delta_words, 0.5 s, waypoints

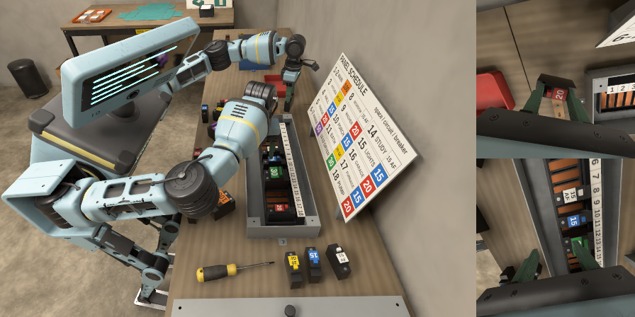R 51 578 640, 1 100 0, 100 -1 1, 65. L 205 605 1041, -1 100 1, -38 0 -92, 43. Base. Camera 1565, -2 68 73, 100 2 0

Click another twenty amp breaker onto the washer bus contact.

R left 75 down 9 near 51 tipaway 0 L left 36 up 51 near 121 cw 24 close 11 B500500500
